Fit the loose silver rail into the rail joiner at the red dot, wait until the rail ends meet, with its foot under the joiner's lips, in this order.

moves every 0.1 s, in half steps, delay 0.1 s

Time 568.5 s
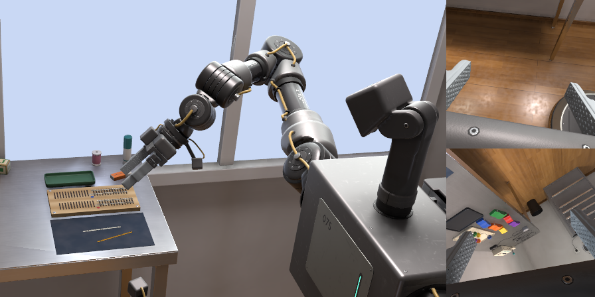C529 R472723600432568471512471405110e555673669 L484733486470568567595516526110e539701391

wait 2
R497502506494506497500
R494506514488514492500e504504502
R488512525481524488500e504512504
R484518536472534485500e506516503
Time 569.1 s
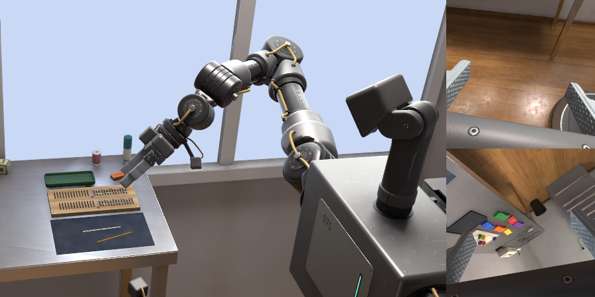C529 R471723602433568472505466406110e556673670 L484733486470568567595516526110e539701391

R481524544466544480500e508518506
R479532554457552477500e510522505
R477540561452560474500e508528506
R477548570449568471500e505530506
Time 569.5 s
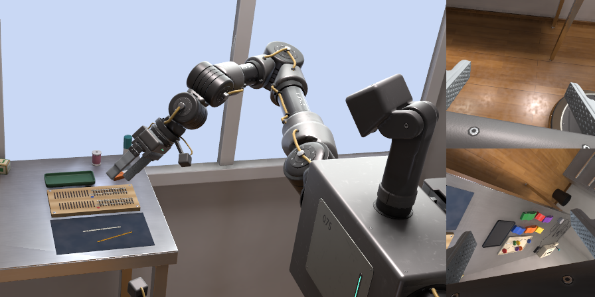C529 R467729611434571475471445422110e557677671 L484732486470568567595516526110e539701391

R481556574445574469500e508530506
R485564576443576468500e508534506
R489570580442580466500e508536506
R493576579442582466500e504538504
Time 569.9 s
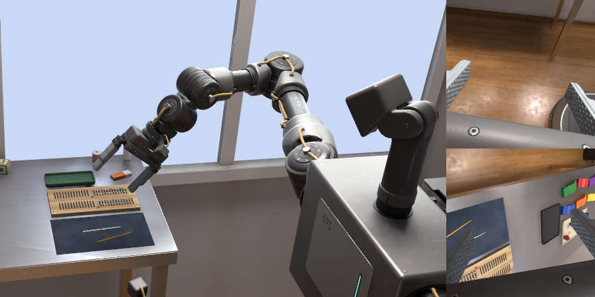C529 R463741626439576478429435473110e559683672 L484733486470568567595516526110e539701391

R499580576445582466500e500538503
R502582574446582468500e500538503
R507580567450580469500e500532503
R511580563456576472500e499530501
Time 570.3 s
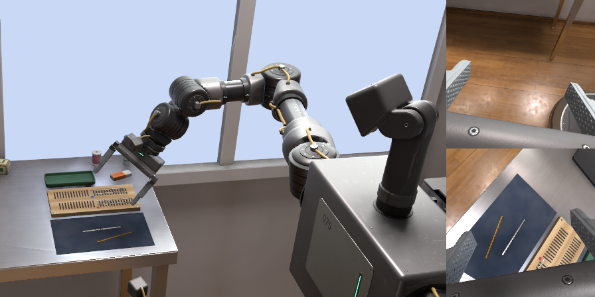C529 R463757641445581481420456541110e560690673 L484733486470568567595516526110e539701391

R516576556462570473500e494528500
R516568550467562476500e497528500 Le499500501
R516558542470556479500e496524498
R515550535477546483500e499520499
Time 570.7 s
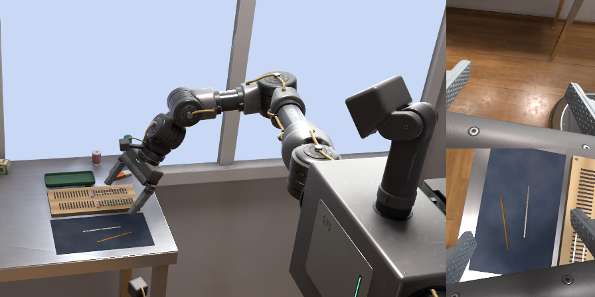C529 R466771652452586483444485582110e559696673 L484733486470568567595516526110e539701391

R513538526482536486500e496514498
R509530519488526490500e496510498
R505516509495516494500
R504508504
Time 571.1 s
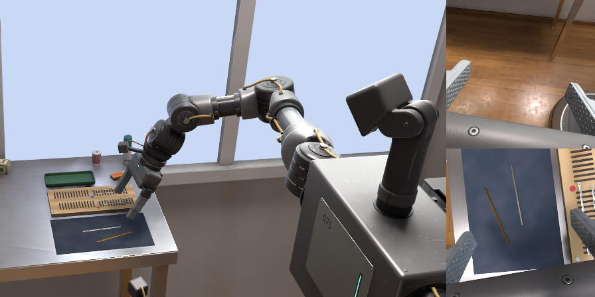C529 R468779657455588483464500593110e558699672 L484733486470568567595516526110e539701391

R501500501500502500500
hold
hold
hold
R496504496500500500460
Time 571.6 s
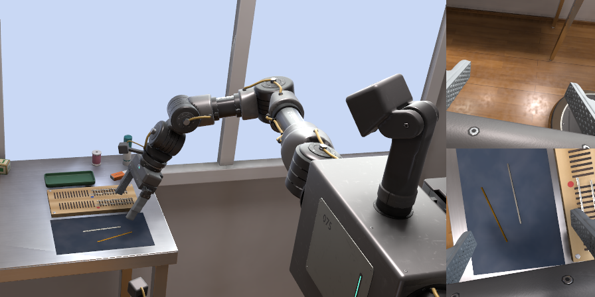C529 R468779658455588484466500594110e558700672 L484733486470568567595516526110e539701391

R492508494500500500460
R486514491500498500460
R483518491500498500460
R479522489500500500460
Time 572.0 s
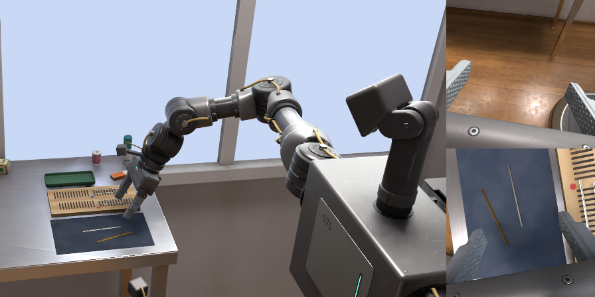C529 R467781657456588484466500594077e556699672 L484733486470568567595516526110e539701391

R479526489500500500460
R479526489500500500460
R483526491500500500466
R486526491
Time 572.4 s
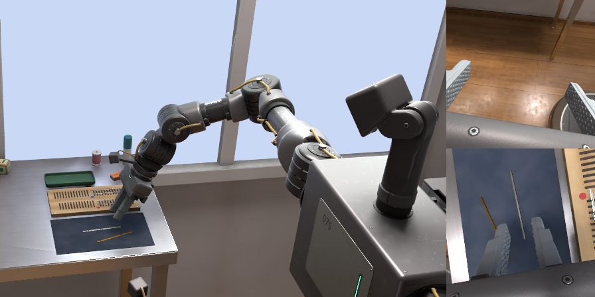C529 R463786655456588484466500594020e550699671 L484733486470568567595516526110e539701391

R489526494
R493524495
R496518498
R500510500500498500500
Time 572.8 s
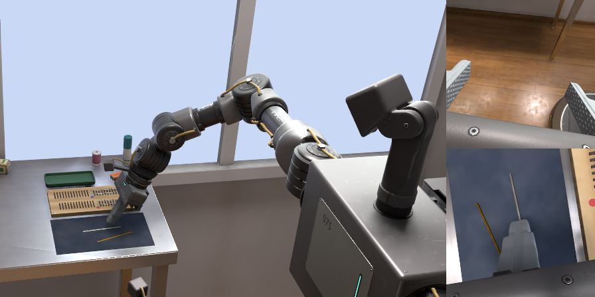C529 R460791653456588484466500594000e545699670 L484733486470568567595516526110e539701391

hold
hold
hold
R501504499
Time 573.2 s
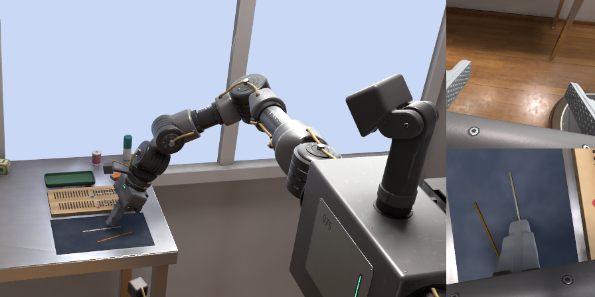C529 R460793653456588483465500594000e544699670 L484733486470568567595516526110e539701391

R501506499
R501508499
hold
R499502501
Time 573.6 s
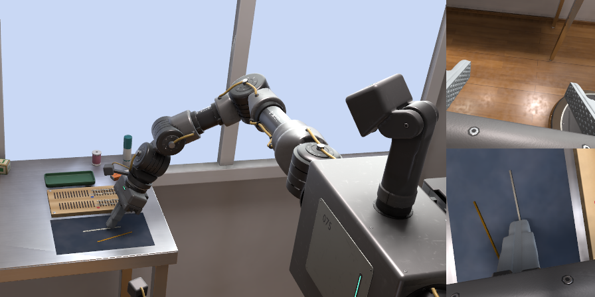C529 R460794653456588483465500594000e544699669 L484733486470568567595516526110e539701391

R498502504
R497502506
R497502506
R498502504
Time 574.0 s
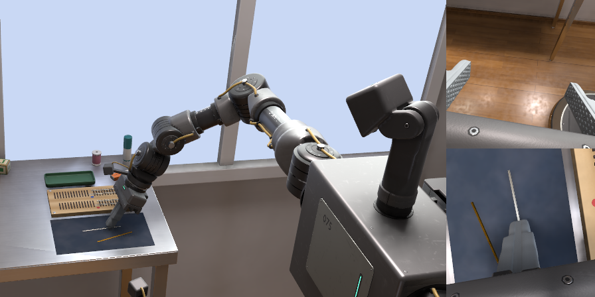C529 R460794654456588483465500594000e544699669 L484733486470568567595516526110e539701391

R498502504
R498502504
R498500507
R498498504
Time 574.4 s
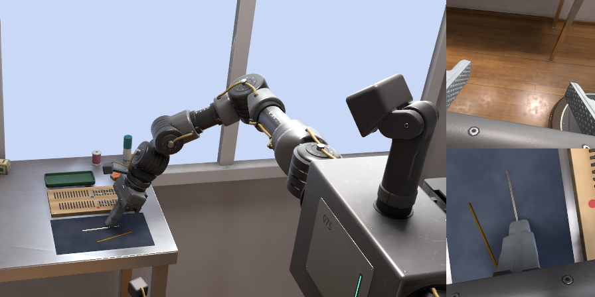C529 R460794655456588483465500594000e543699669 L484733486470568567595516526110e539701391

R499494501500500500514
R502492496
R503494492
R503496492
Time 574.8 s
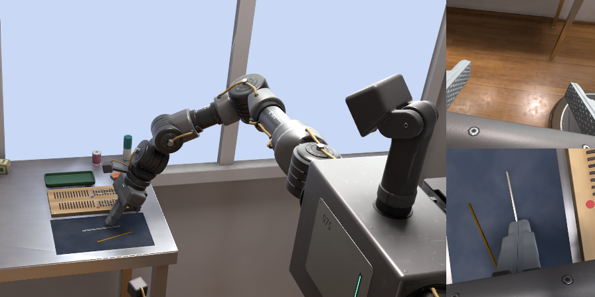C529 R460793655456588483465500594006e544699669 L484733486470568567595516526110e539701391

hold
hold
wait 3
R500504500
R500508500
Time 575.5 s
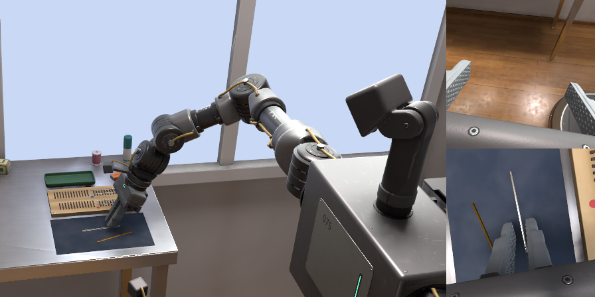C529 R460793654456588483465500594014e544699669 L484733486470568567595516526110e539701391

R500508500
R500506500
R501502499
hold
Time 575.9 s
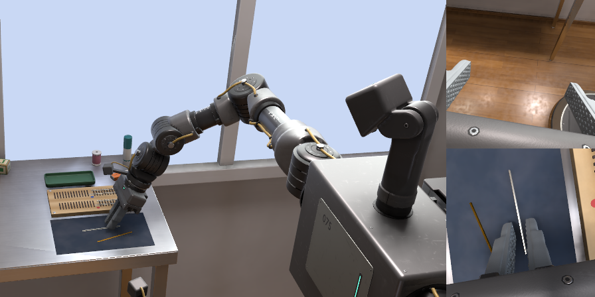C529 R460794654456588483465500594014e543699669 L484733486470568567595516526110e539701391

R499500499500500500486
hold
R500500500
hold
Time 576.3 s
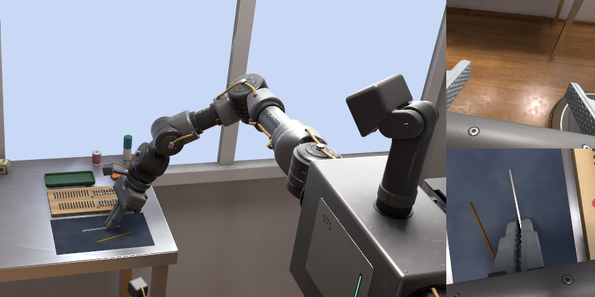C529 R460794654456588483465500594001e543699669 L484733486470568567595516526110e539701391

hold
hold
R497488503500502500500
R491474505
R481466515501502501500
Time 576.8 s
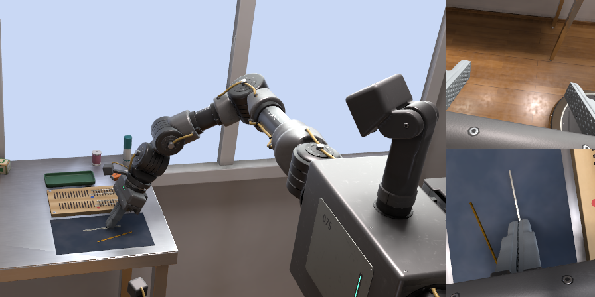C529 R460794654456588483465500594000e544699669 L484733486470568567595516526110e539701391

R471468524500502500500
R457474533500504500500
R449480539500504500500
R444490543500504500500
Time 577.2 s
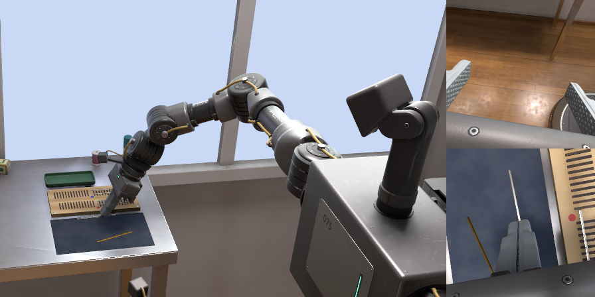C529 R454787658455588484467500594000e541698669 L485732486470568567595516526110e539701391

R444496543500504500500
R450502540503504500500
R457508536503504500500
R469516528500504500500
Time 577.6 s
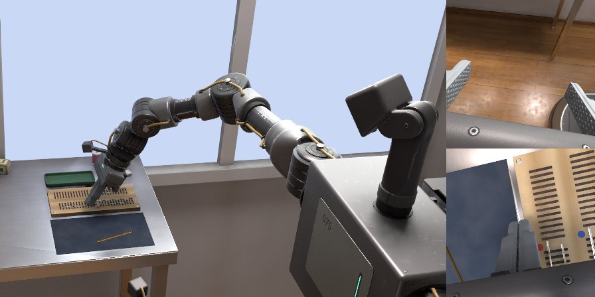C529 R443786667455588485469500595000e531698664 L484733486470568567595516526110e539701391

R481520520
R491514511
hold
R500500500
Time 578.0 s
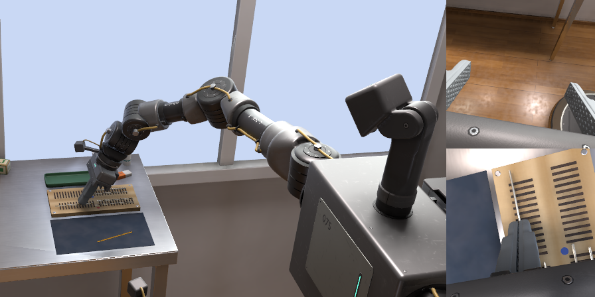C529 R439789671455588486471501596000e524700661 L484733486470568567595516526110e539701391

hold
hold
R500504500
R503506500
R506508500
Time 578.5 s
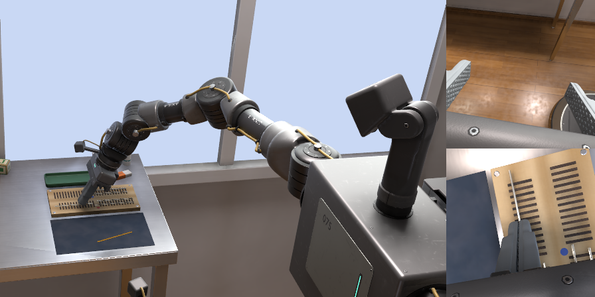C529 R439790671455588486471500596000e524700661 L484733486470568567595516526110e539701391

hold
R504502502
R503502500
R503502500
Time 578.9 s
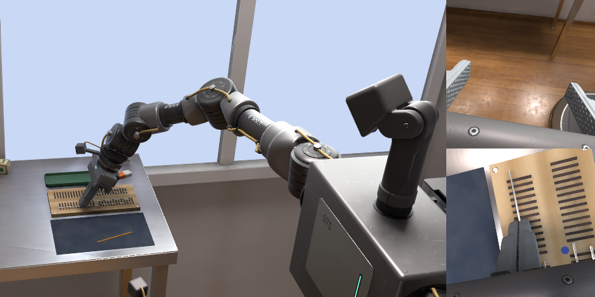C529 R439791672455588486471500596000e524700661 L484733486470568567595516526110e539701391

hold
hold
R503502500
R504502502
R507502502503498500500
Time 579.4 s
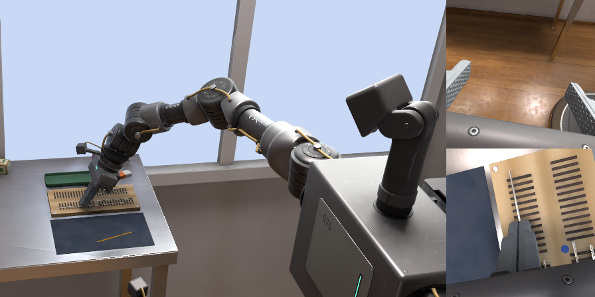C529 R440791672455588486471500596000e525700661 L484733486470568567595516526110e539701391

R507502502
R506502503500500500500
hold
hold
